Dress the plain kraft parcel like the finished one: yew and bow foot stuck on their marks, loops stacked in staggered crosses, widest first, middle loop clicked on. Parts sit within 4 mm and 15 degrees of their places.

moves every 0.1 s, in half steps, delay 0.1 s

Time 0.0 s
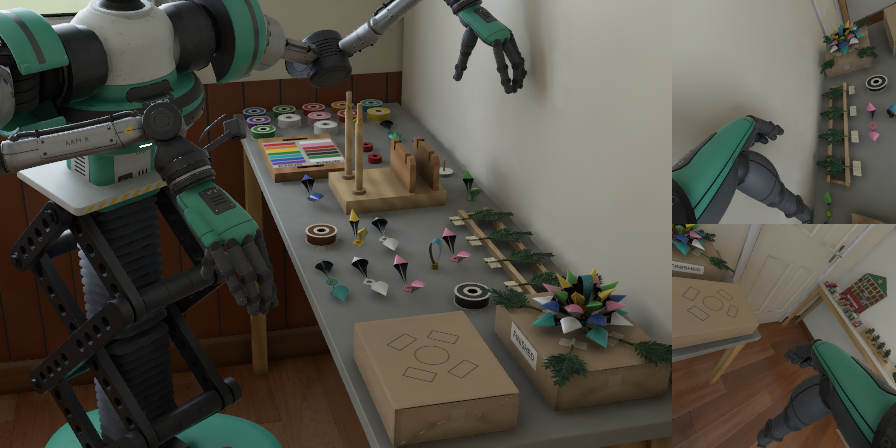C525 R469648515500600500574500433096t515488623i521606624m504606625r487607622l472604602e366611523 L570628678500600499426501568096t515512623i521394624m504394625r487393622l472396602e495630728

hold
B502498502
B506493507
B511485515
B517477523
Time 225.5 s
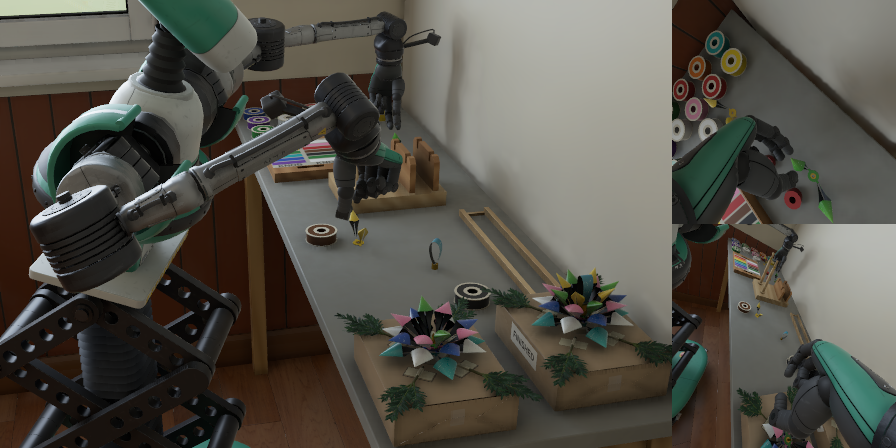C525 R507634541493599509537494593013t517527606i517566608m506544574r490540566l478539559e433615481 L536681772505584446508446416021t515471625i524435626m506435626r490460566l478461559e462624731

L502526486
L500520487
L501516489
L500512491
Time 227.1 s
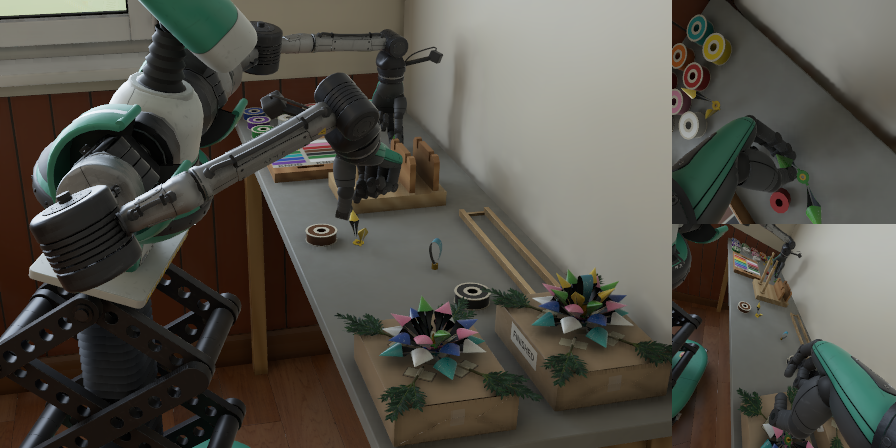C525 R507634541493599509537494593013t517527606i517566608m506544574r490540566l478539559e433615481 L536689768505584446508446416008t515466625i524444626m506442626r490460566l478461559e460625732

Lr500500498
Ll500500499
hold
L500496500
L499478497
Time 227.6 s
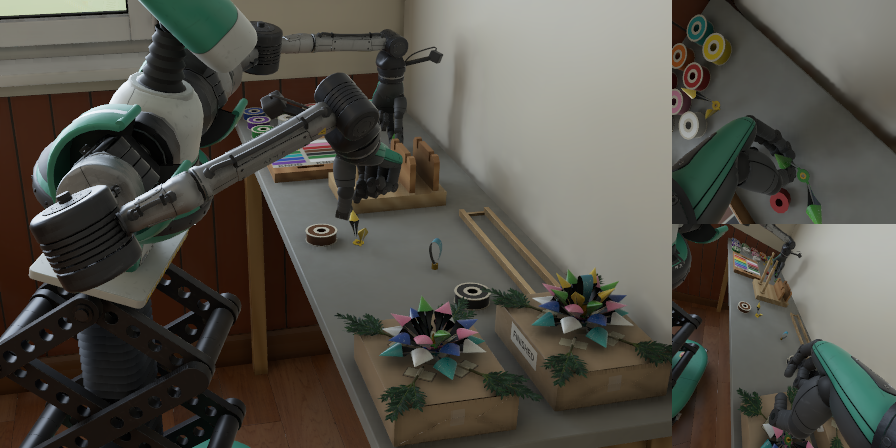C525 R507634541493599509537494593013t517527606i517566608m506544574r490540566l478539559e433615481 L536688768505584446508446416007t515465625i524443626m506441626r490460564l479461558e460625732

L500456491
L503436470500506500500
L508424446500514500500
L514418425500522500500
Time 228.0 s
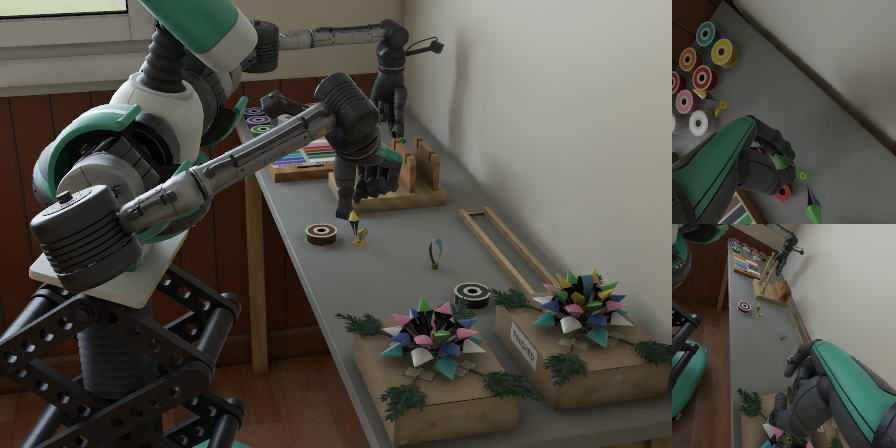C525 R507634541493599509537494593013t517527606i517566608m506544574r490540566l478539559e433615481 L537679764504584446505446416007t515465625i524443626m506441626r490460564l479461558e458625733

L516416410500528500500
L517416404499530502500
L515416403499530502500
L515418403497530501500e520474490
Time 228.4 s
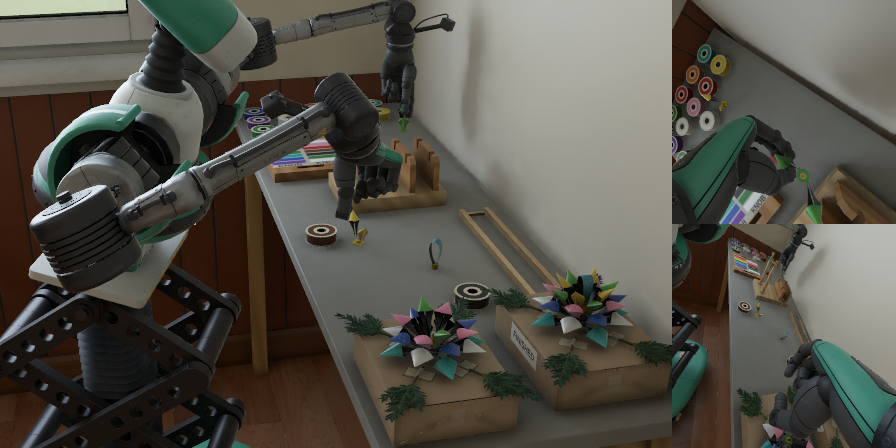C525 R507634541493599509537494593013t517527606i517566608m506544574r490540566l478539559e433615481 L540661745493584447489446416007t515465625i524443626m506441626r490460564l479461558e458622733

L518418402498530499500e524468487
L517422399498528499500e527464484
L517430395499528502500e534464481
L519442390499530502500e537464478
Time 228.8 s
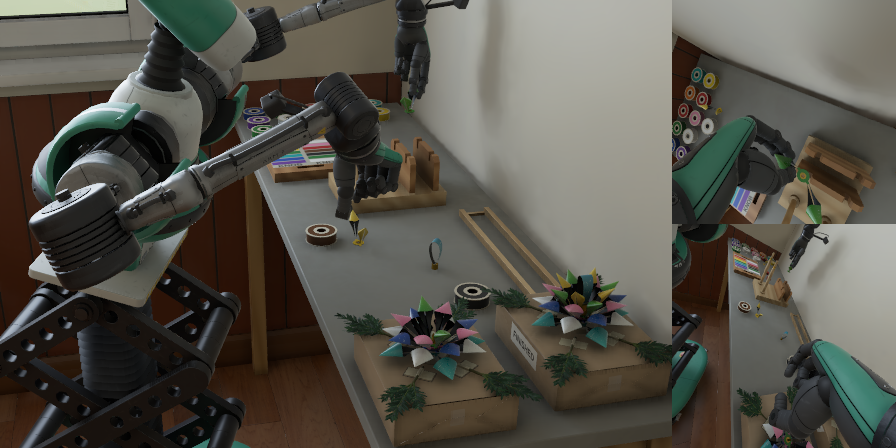C525 R507634541493599509537494593013t517527606i517566608m506544574r490540566l478539559e433615481 L543645724482584449472446421007t515465625i524443626m506441626r490460564l479461558e464615730

L521458382500530500500e538468476
L519476376498530499500e539470474
L520490374497530501500e541476471
L522496375497528501500e546472464
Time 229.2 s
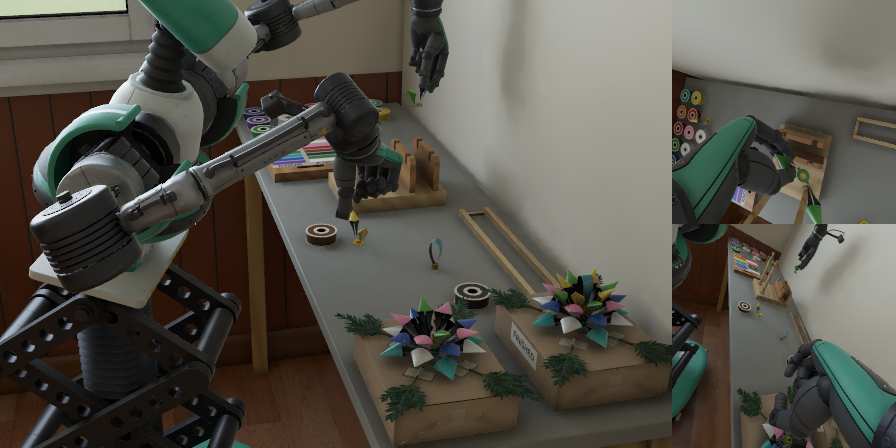C525 R507634541493599509537494593013t517527606i517566608m506544574r490540566l478539559e433615481 L547637700471584454456446428007t515465625i524443626m506441626r490460564l479461558e472609724

L523500373500528500500
L521498373500528500500
L519500372498528499500
L519502372498528499500e553476441
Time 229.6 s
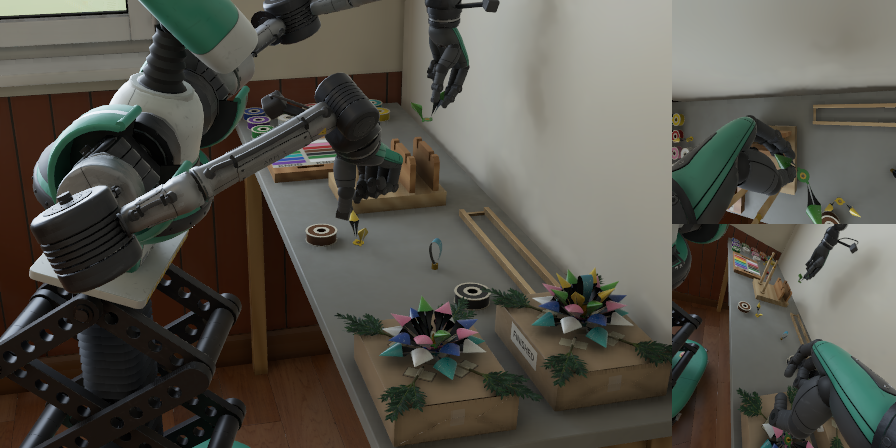C525 R507634541493599509537494593013t517527606i517566608m506544574r490540566l478539559e433615481 L550637677463584460444446437007t515465625i524443626m506441626r490460564l479461558e480605717

L521502373498528499500e552474432
L520506374498528499500e550480428
L518514374498528499500e550490424
L518516374498528499500e551498416
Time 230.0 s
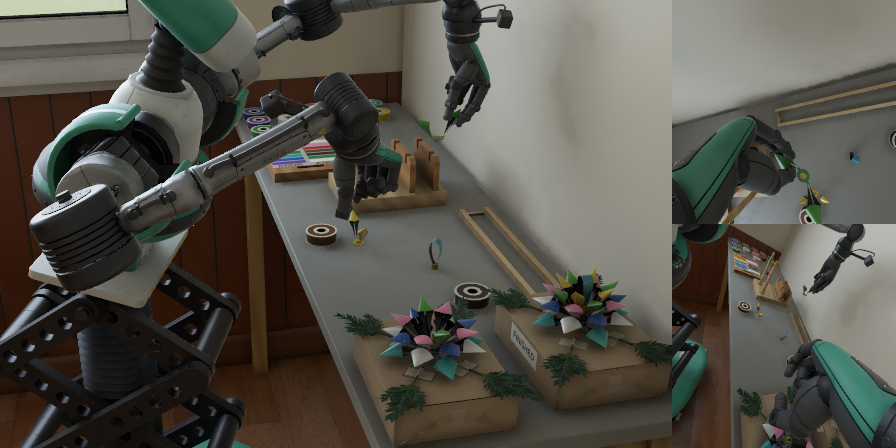C525 R507634541493599509537494593013t517527606i517566608m506544574r490540566l478539559e433615481 L555638647455584469431445452007t515465625i524443626m506441626r490460564l479461558e494600699

L518518374500526500500e547498405
L518522374500526500500e541502400
L517522375498526499500e536508397
L516522382498526499500e528514396
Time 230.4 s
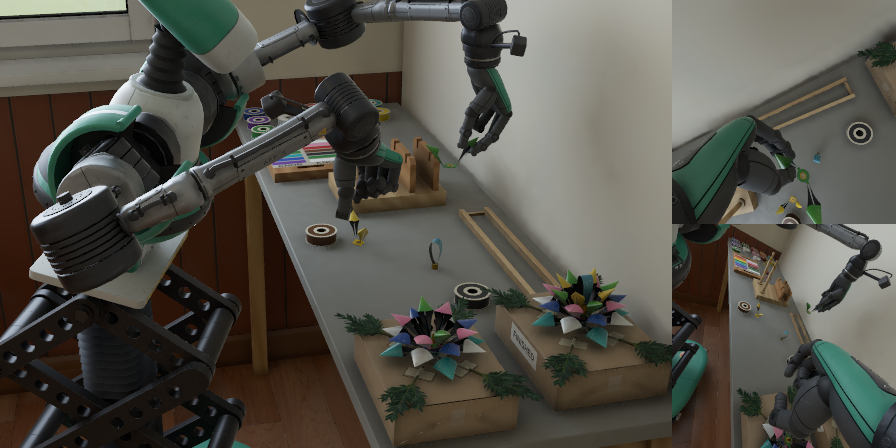C525 R507634541493599509537494593013t517527606i517566608m506544574r490540566l478539559e433615481 L558642624450584478424445465007t515465625i524443626m506441626r490460564l479461558e501600684

L516522392498524499500e519514396
L513518411498520499500
L509512434498514499500
L506506465
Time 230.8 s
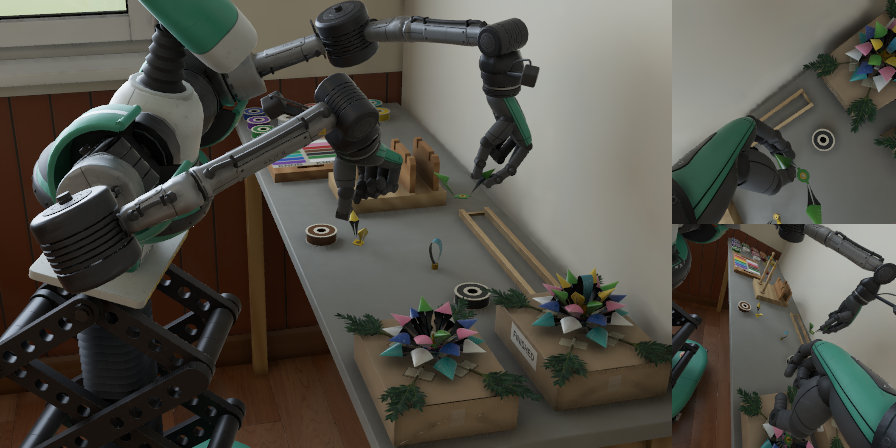C525 R507634541493599509537494593013t517527606i517566608m506544574r490540566l478539559e433615481 L562646600446584487419445480007t515465625i524443626m506441626r490460564l479461558e506603659

L502502490
hold
hold
hold
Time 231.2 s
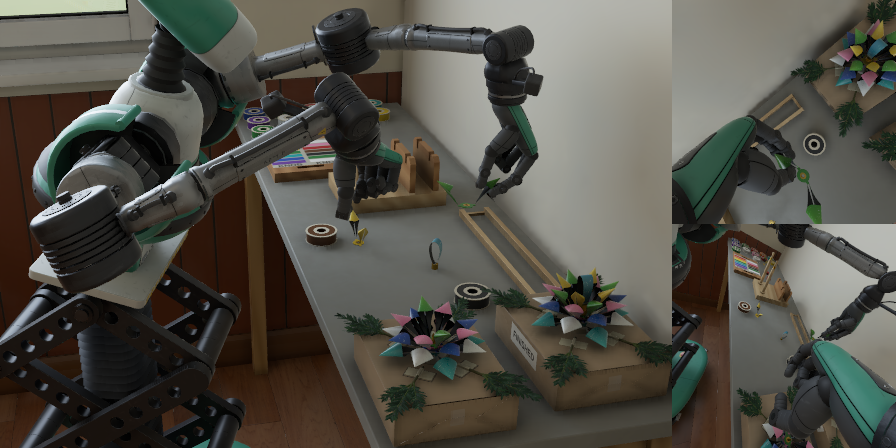C525 R507634541493599509537494593013t517527606i517566608m506544574r490540566l478539559e433615481 L562647597447584488418445482007t515465625i524443626m506441626r490460564l479461558e506604657

hold
hold
L499498502
hold
hold
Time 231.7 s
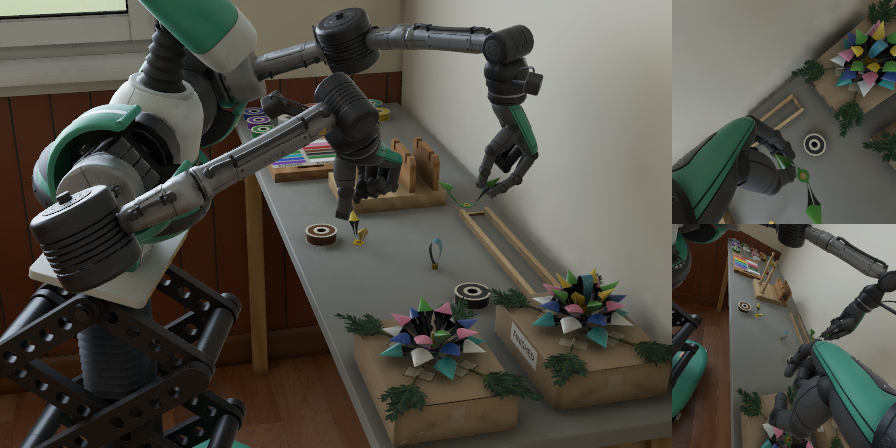C525 R507634541493599509537494593013t517527606i517566608m506544574r490540566l478539559e433615481 L562647597447584488418445482007t515465625i524443626m506441626r490460564l479461558e506604657

hold
B500498500
B498492500
B497484500
B495475501
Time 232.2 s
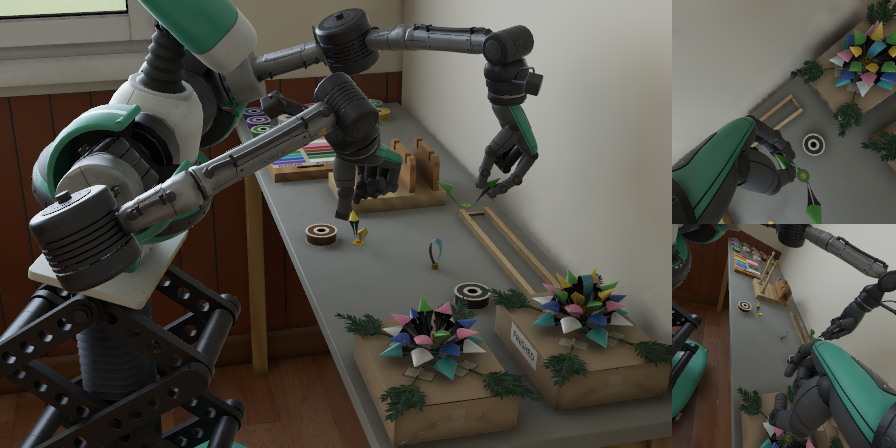C525 R506634539493599509537494593013t517527606i517566608m506544574r490540566l478539559e432615478 L562647595447584487418445482007t515465625i524443626m506441626r490460564l479461558e505604654

B494466501
B492459501
B491454501
B490450501
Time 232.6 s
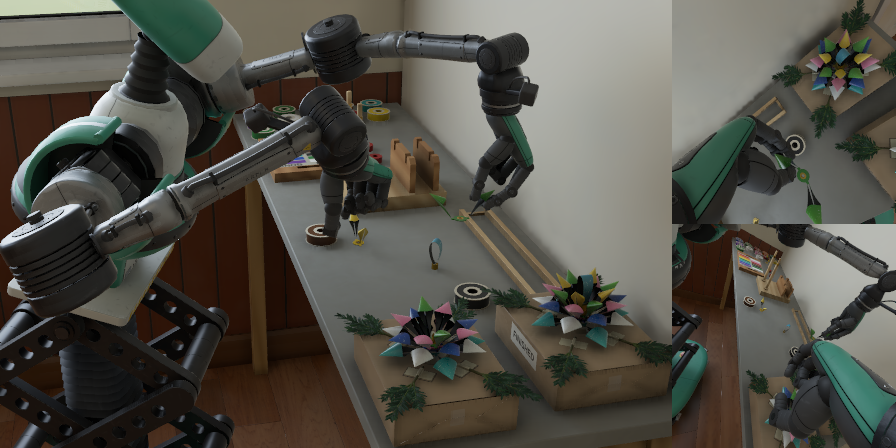C525 R501634523493599509536494593013t517527606i517566608m506544574r490540566l478539559e427615463 L557647579447584487418445481007t515465625i524443626m506441626r490460564l479461558e500604639

B489446501
B489445501
B489445501
B490447501
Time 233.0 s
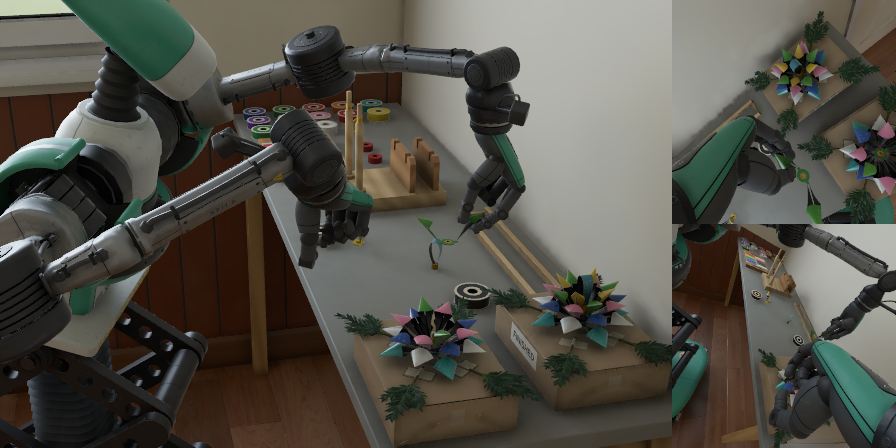C525 R494634500493599509536494593013t517527606i517566608m506544574r490540566l478539559e420615440 L549647557447584487418445481007t515465625i524443626m506441626r490460564l479461558e493604617

L501500503500502500500 B490449501
B491454501
L499500502500500500500 B492460501
B494467500
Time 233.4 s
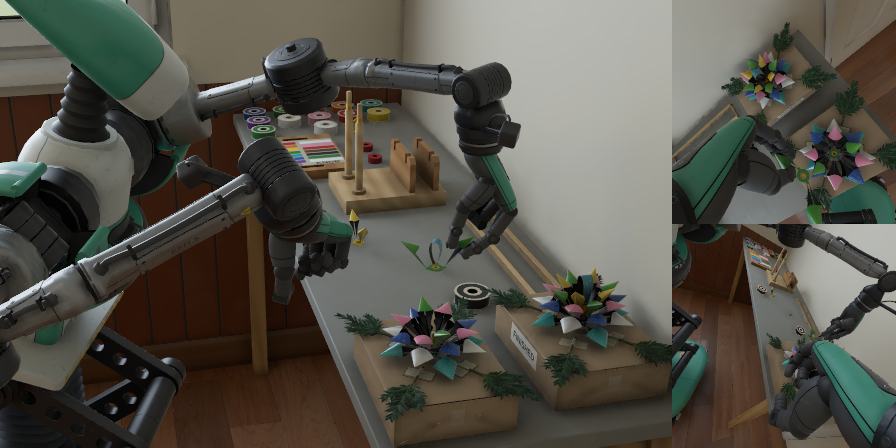C525 R488634481493599509536494593013t517527606i517566608m506544574r490540566l478539559e415615422 L543647538447584488418445481007t515465625i524443626m506441626r490460564l479461558e487604598

B495475500
L502500505 B496483500
B498492500
hold
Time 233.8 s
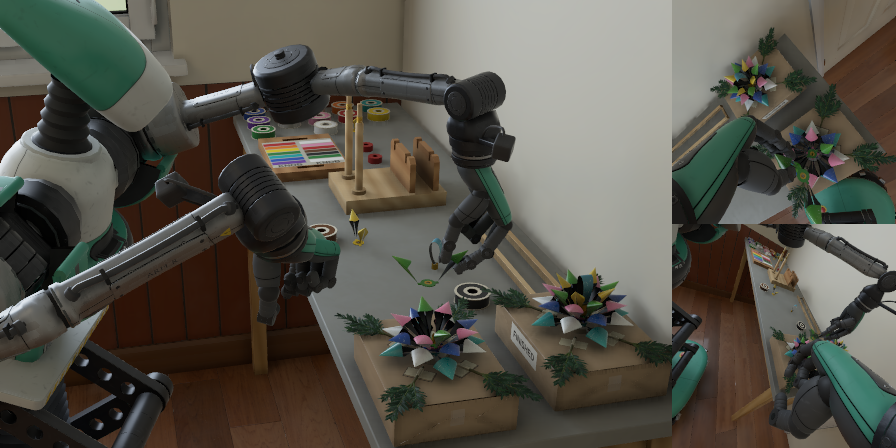C525 R486634474493599509536494593013t517527606i517566608m506544574r490540566l478539559e412615414 L541647531447584488418446481007t515465625i524443626m506441626r490460564l479461558e484604590

hold
hold
hold
hold
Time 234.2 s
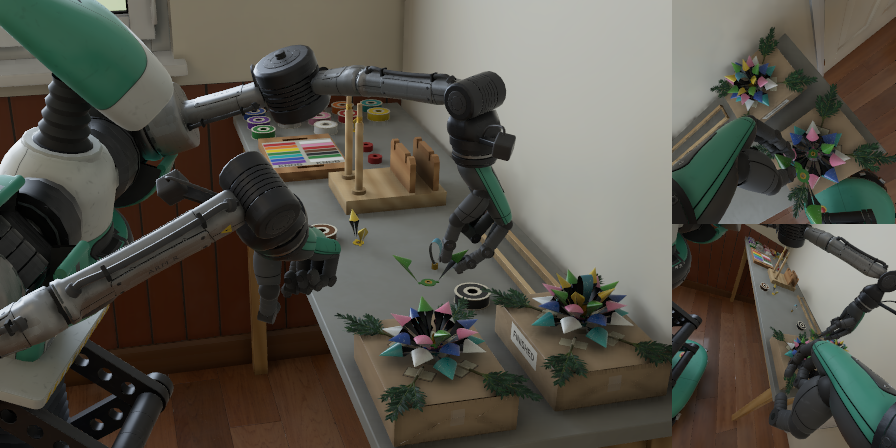C525 R486634475493599509536494593013t517527606i517566608m506544574r490540566l478539559e412615414 L541647532447584488418445481007t515465625i524443626m506441626r490460564l479461558e484604591

L498518495
L497538492
L497550492
L499546493
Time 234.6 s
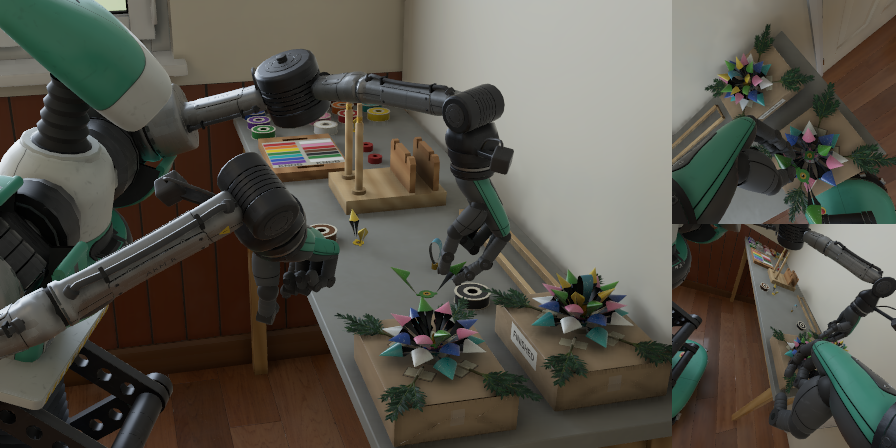C525 R486634474493599509536494593013t517527606i517566608m506544574r490540566l478539559e412615414 L541653530447584488418445481007t515465625i524443626m506441626r490460564l479461558e485607591

L499536497
L498526499
hold
L500504500
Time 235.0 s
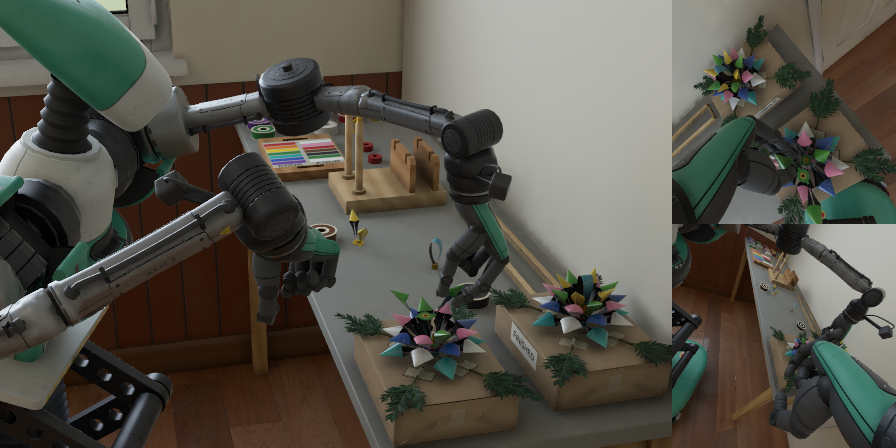C525 R486634474493599509536494593013t517527606i517566608m506544574r490540566l478539559e412615414 L540659530447584488418445481007t515465625i524443626m506441626r490460564l479461558e486609592

hold
hold
L510506494
L520516490
L518522491
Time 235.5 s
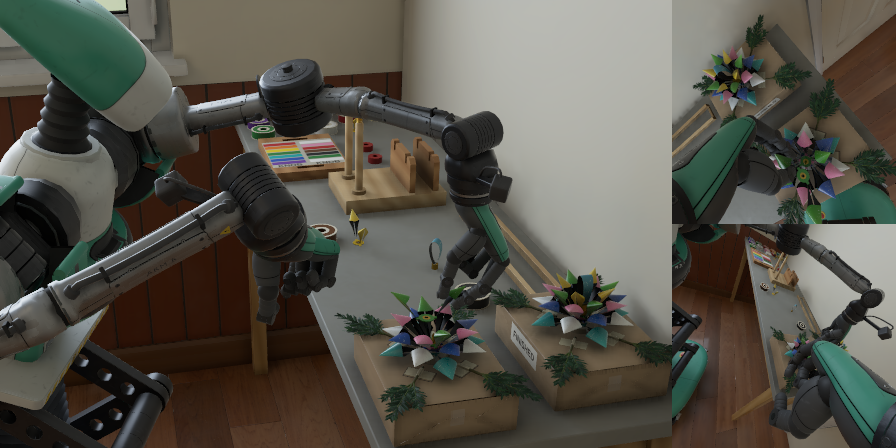C525 R486634474493599509536494593013t517527606i517566608m506544574r490540566l478539559e412615414 L542660529447584488418445481007t515465625i524443626m506441626r490460564l479461558e486611589

L509518495
L502512501
L499508502
L496506503
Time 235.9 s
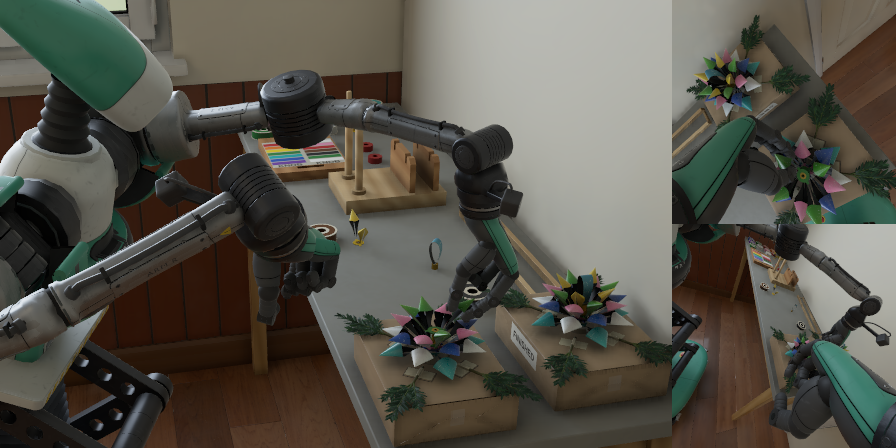C525 R486634474493599509536494593013t517527606i517566608m506544574r490540566l478539559e412615414 L544664528447584488418445481007t515465625i524443626m506441626r490460564l479461558e486613588

L497504501
L499504502
L500504500
hold
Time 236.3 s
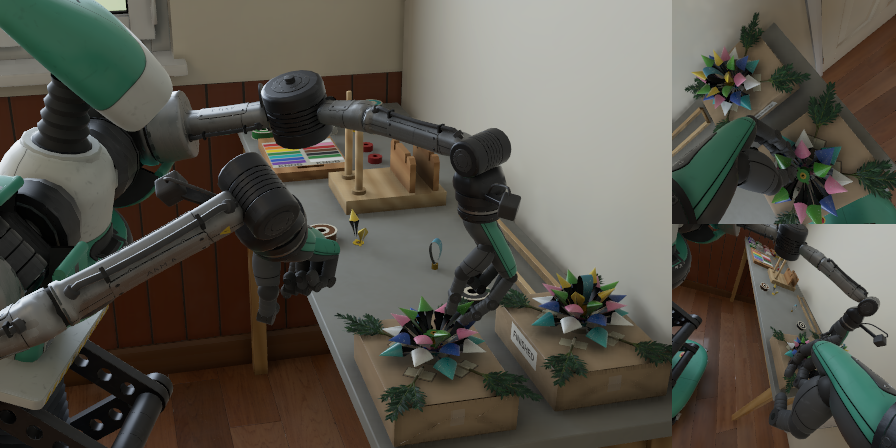C525 R486634474493599509536494593013t517527606i517566608m506544574r490540566l478539559e412615414 L544665528447584488418445481007t515465625i524443626m506441626r490460564l479461558e486613588

hold
hold
L496500500500500491500
L493500501501498485500t501497500i500501500e498478532
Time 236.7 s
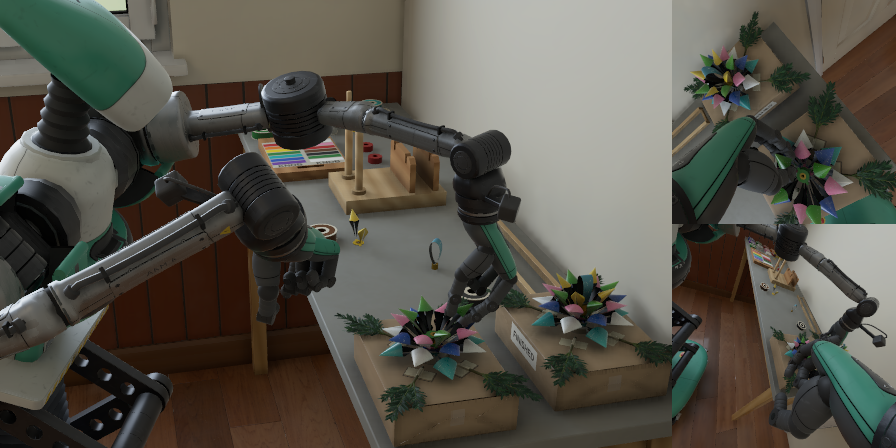C525 R486634474493599509536494593013t517527606i517566608m506544574r490540566l478539559e412615414 L544665528447584488418446481007t515465625i524443626m506441626r490460564l479461558e487613590

L495498502500498487500t500499500m500501500
Lt500501500i500499500m500499500
Lm500498500
Lt500502500i500498500m500498500
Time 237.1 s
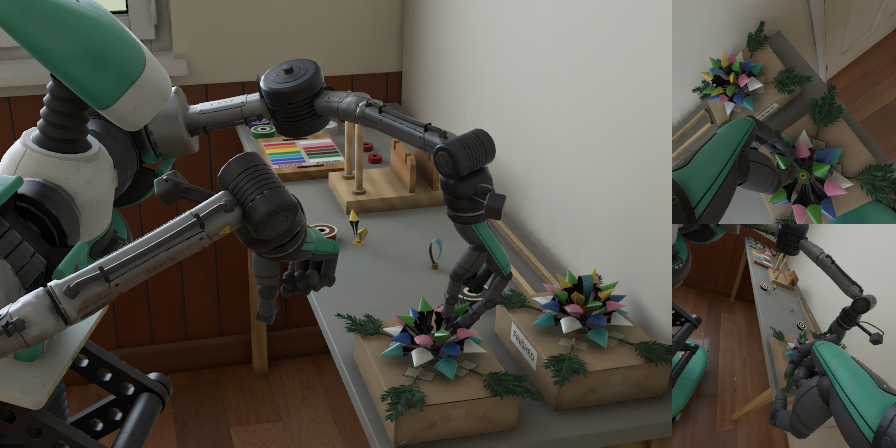C525 R486634474493599509536494593013t517527606i517566608m506544574r490540566l478539559e412615414 L543665528454588487414452481009t515466625i524443626m506441626r490460564l479461558e486610593

Lt500503500i500497500m500497500
Lt500503500i500495500m500497500r500500501
Ll500500501
Lr500500502
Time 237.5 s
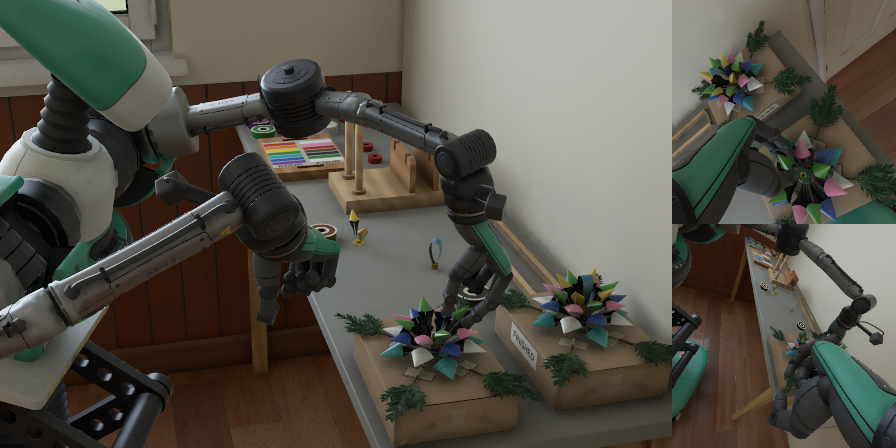C525 R486634474493599509536494593013t517527606i517566608m506544574r490540566l478539559e412615414 L543665528454588487415452481016t515469625i524439626m507437626r490460564l479461558e486610593

Ll500500501
hold
Li499500500l501500501
Lm500501500
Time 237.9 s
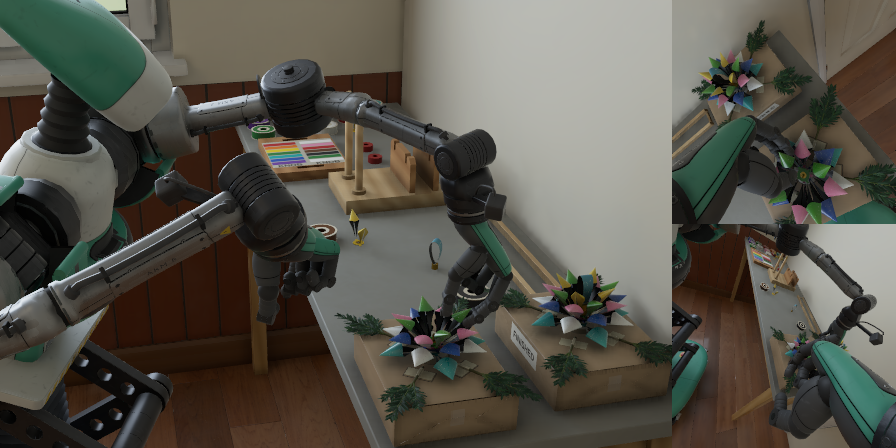C525 R486634474493599509536494593013t517527606i517566608m506544574r490540566l478539559e412615414 L543666528453588487415452481017t515469625i524437626m507437626r490460566l478461559e486610593

hold
hold
hold
hold
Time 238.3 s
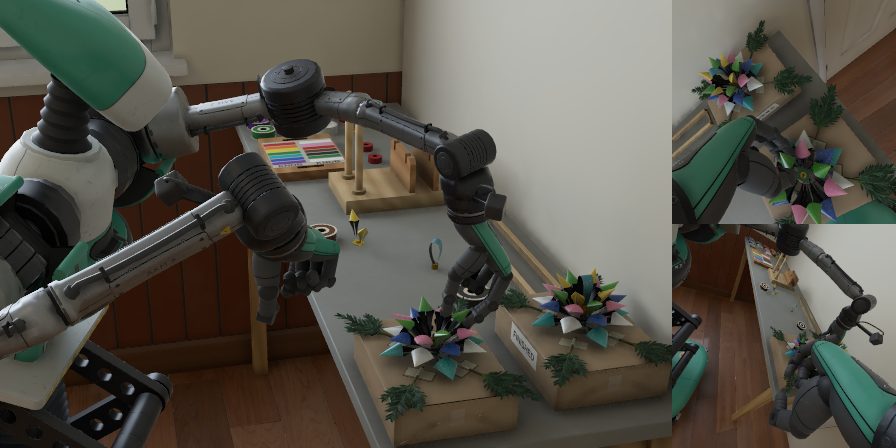C525 R486634474493599509536494593013t517527606i517566608m506544574r490540566l478539559e412615414 L543666528453588487415452481017t515469625i523437626m506437626r490460566l479461559e486610593

hold
L507492503
L517484506
L530476507
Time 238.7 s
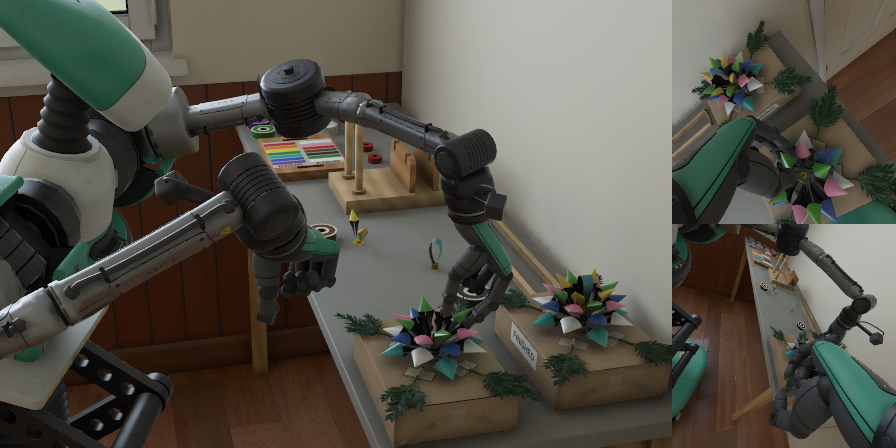C525 R486634474493599509536494593013t517527606i517566608m506544574r490540566l478539559e412615414 L544665529453588487415452481017t515469625i523437626m506438626r490460566l479461559e486610592

L535472510
L536470522
L528472538500504500500t500501500i500499500m500498500
L507486563501522498500t500502500i500498500
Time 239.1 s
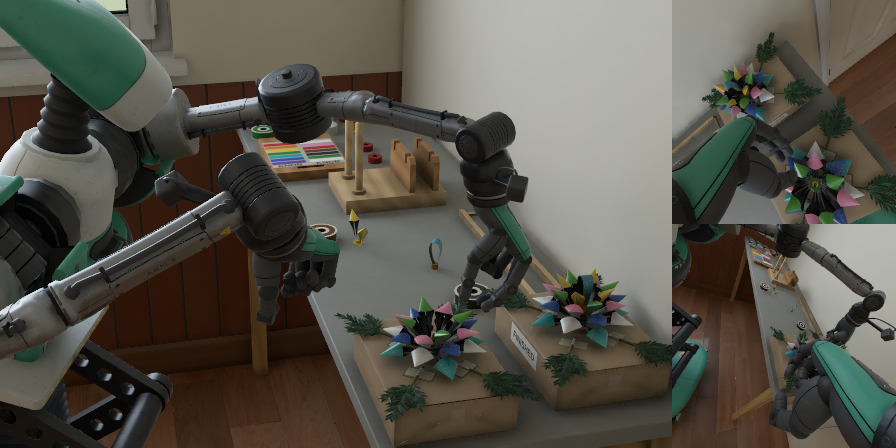C525 R486634474493599509536494593013t517527606i517566608m506544574r490540566l478539559e412615414 L551659532453588487414452481017t515469625i523437626m506437626r490460566l479461559e486610588

L486498586502540496500
L468510604500548496500e490486633
L458514611499550497500
L455516614499550497500
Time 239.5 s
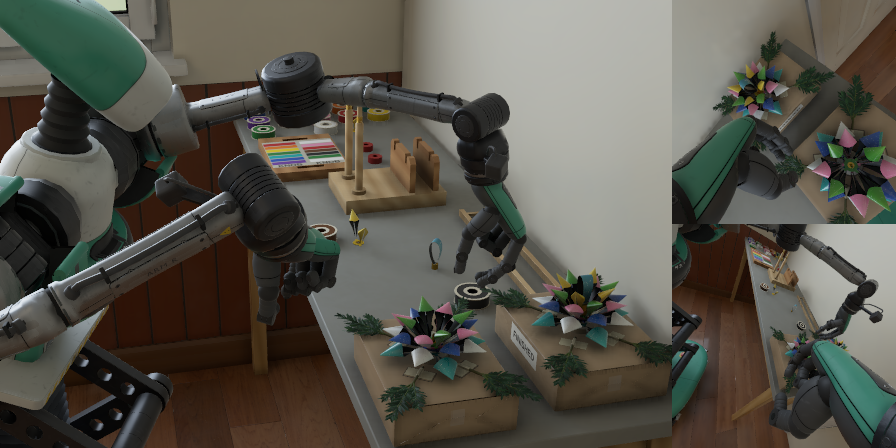C525 R486634474493599509536494593013t517527606i517566608m506544574r490540566l478539559e412615414 L548659551454589501411454505021t515471625i523435626m507436626r490460566l479461559e484608612

L455516614499550497500
L457516614501550498500
L454518615501548498500e446514600
L454518615499548497500
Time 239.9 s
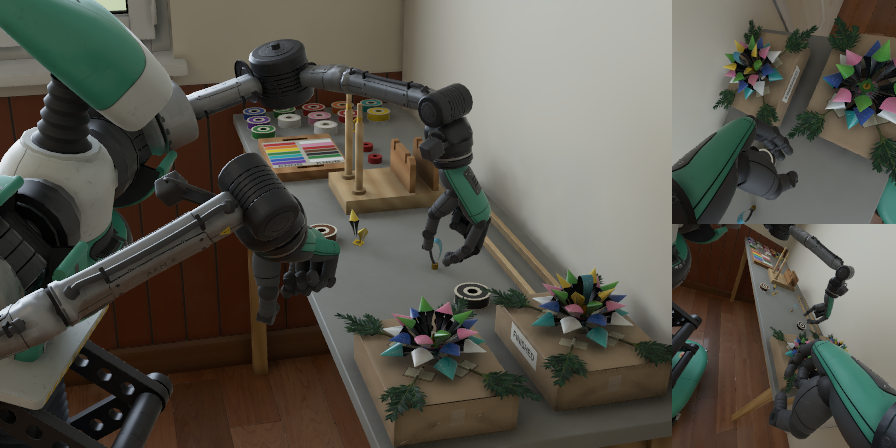C525 R486634474493599509536494593013t517527606i517566608m506544574r490540566l478539559e412615414 L538663575459590517418456536021t515471625i523435626m507436626r490460566l479461559e474612636

L454516615499548497500
L454518615498550499500
L454518615498550499500
L454518615498548499500
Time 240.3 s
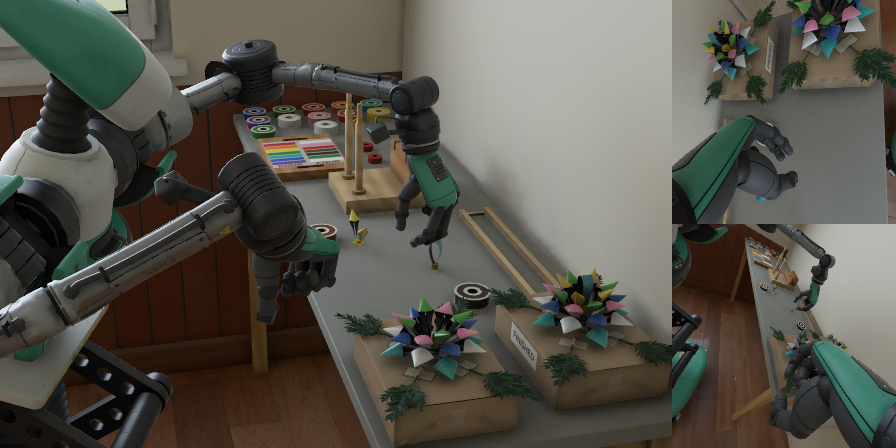C525 R486634474493599509536494593013t517527606i517566608m506544574r490540566l478539559e412615414 L530667597468591527432458560021t515471625i523435626m507436626r490460566l479461559e463616650

L454516615501550498500
L456516612498556499500
L456520606498558499500
L463522591498542499500
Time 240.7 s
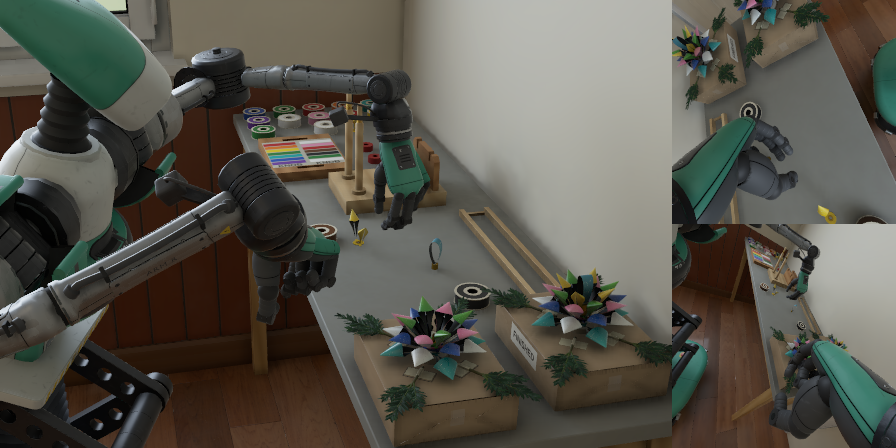C525 R486634474493599509536494593013t517527606i517566608m506544574r490540566l478539559e412615414 L519671623483592536462461584021t515471625i523435626m507436626r490460566l479461559e444623663

L471524575500522500500
L483526550
L492526527
L498518510
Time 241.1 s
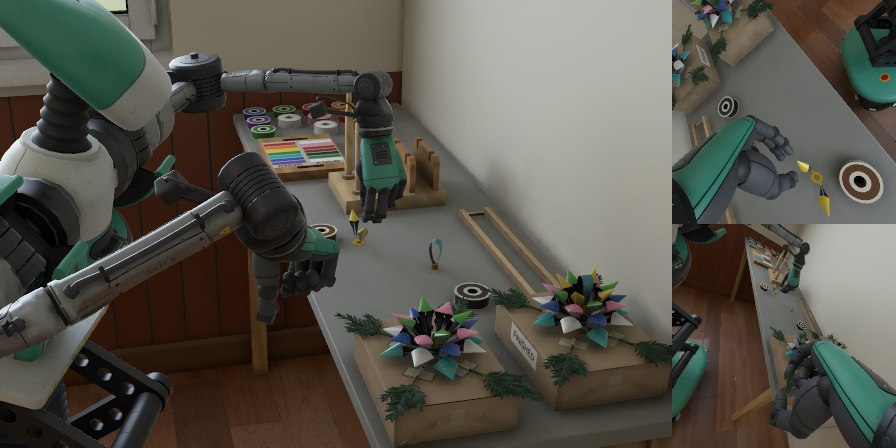C525 R486634474493599509536494593013t517527606i517566608m506544574r490540566l478539559e412615414 L514676637490592537475461589021t515471625i523435626m507436626r490460566l479461559e437625665

hold
L500500500
hold
L500502500
L497514501
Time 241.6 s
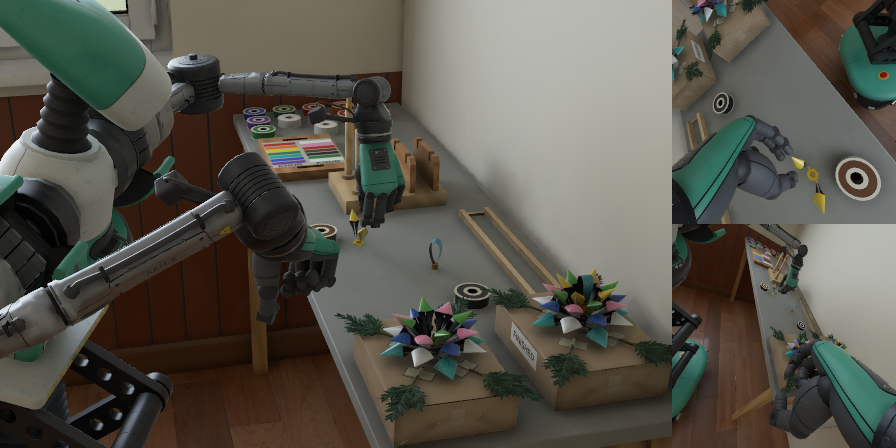C525 R486634474493599509536494593013t517527606i517566608m506544574r490540566l478539559e412615414 L514678638489592538474461588021t515471625i523435626m507436626r490460566l479461559e437625666

L494528504
L494532508
L496528509
L496524509
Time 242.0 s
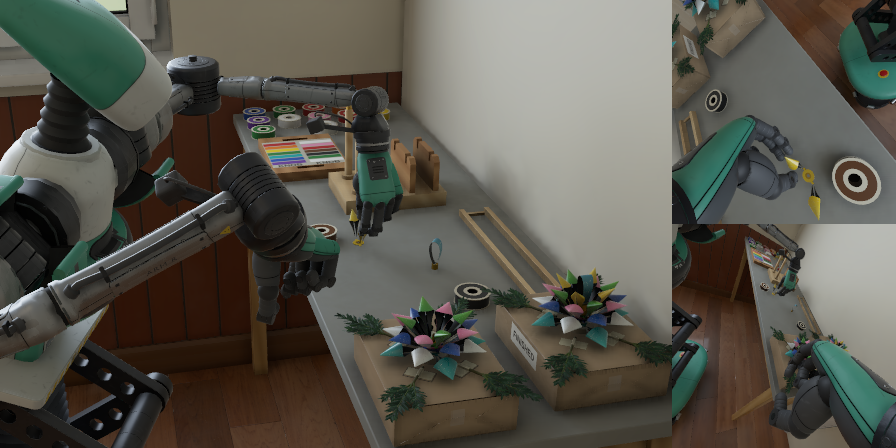C525 R486634474493599509536494593013t517527606i517566608m506544574r490540566l478539559e412615414 L513684639489592538474461588021t515471625i523435626m507436626r490460566l479461559e436626666

L497520507
L497514505
L500510504
hold
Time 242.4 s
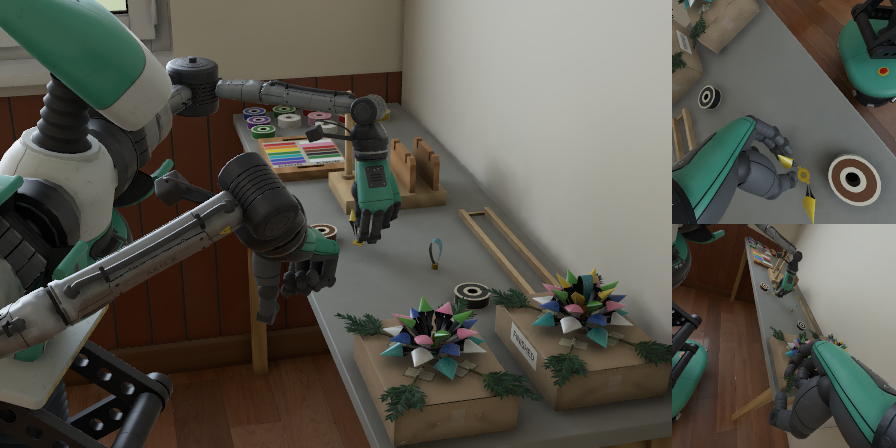C525 R486634474493599509536494593013t517527606i517566608m506544574r490540566l478539559e412615414 L513688641489592538474461588021t515471625i523435626m507436626r490460566l479461559e435627666

L499502502
hold
Lt500493500i500506500m500506500
hold
Lt500493499i500507499m500506499
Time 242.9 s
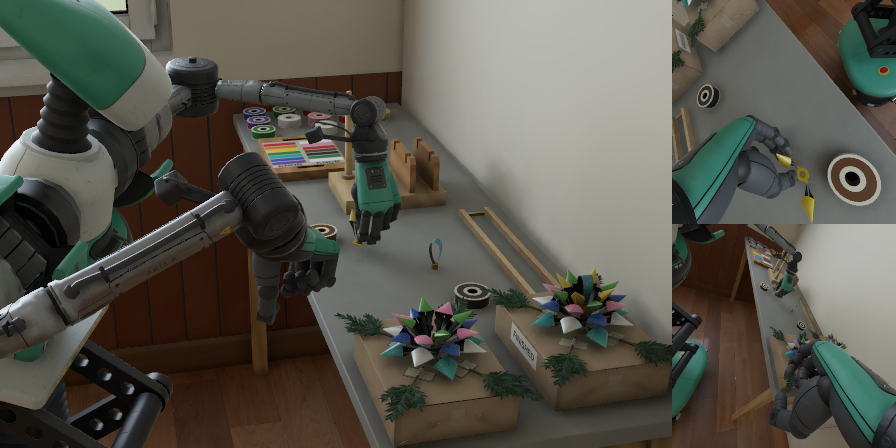C525 R486634474493599509536494593013t517527606i517566608m506544574r490540566l478539559e412615414 L513688641489592538474461588012t515467625i523439626m507440626r490460566l479461559e435627666

Lt500494499i500507499m500506499
Lt500495500m500506500
Lt500498500i500500499m500501500
Lt501498499i500499500r500500499l500500499
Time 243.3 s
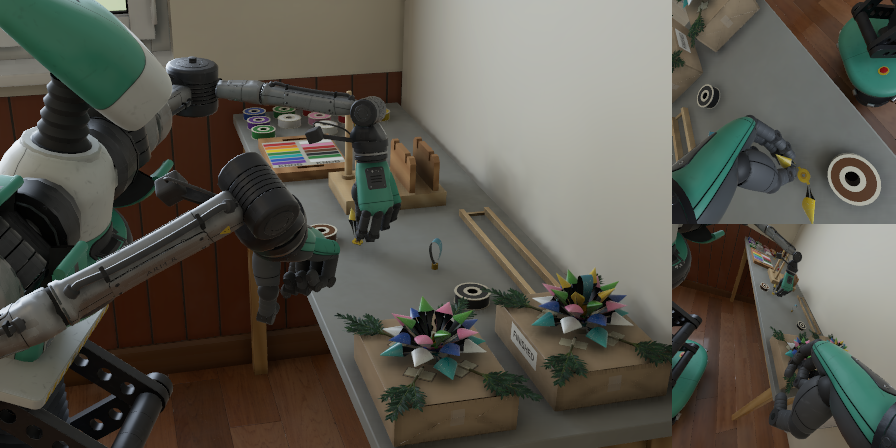C525 R486634474493599509536494593013t517527606i517566608m506544574r490540566l478539559e412615414 L513688641489592538474461588006t515465625i524444625m507444626r490460566l479461559e435627666

Lr500500498
Ll500500498
Lt500498499
hold
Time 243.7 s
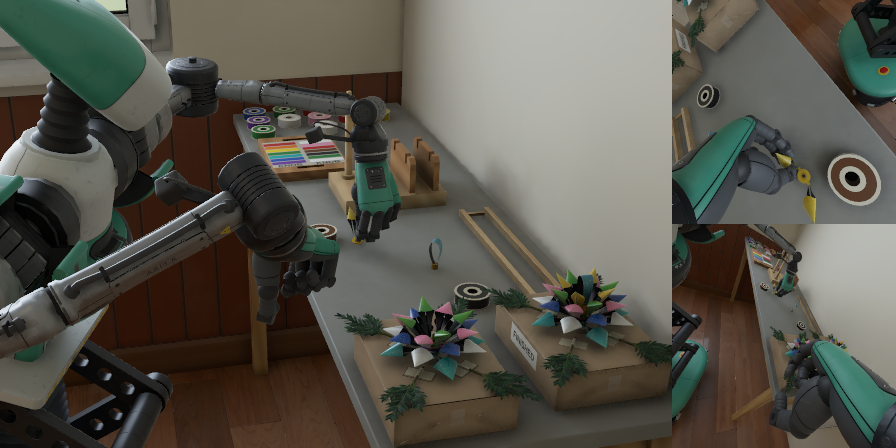C525 R486634474493599509536494593013t517527606i517566608m506544574r490540566l478539559e412615414 L513688641489592538474461588007t515464624i524442626m507443626r490460564l479461558e435627666

L501488498
L499468497
L503446484500498500500
L508428464500494500500
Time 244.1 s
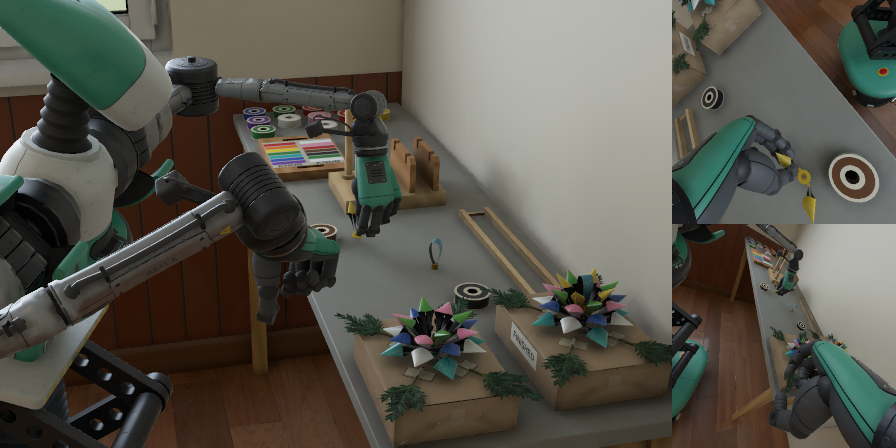C525 R486634474493599509536494593013t517527606i517566608m506544574r490540566l478539559e412615414 L513682640489592537474461588007t515464624i524442626m507443626r490460564l479461557e435626666

L514416442500488500500e530478492
L519412427500482500500e539472488
L521408419500480500500e547468480
L520410416500480500500e552468474
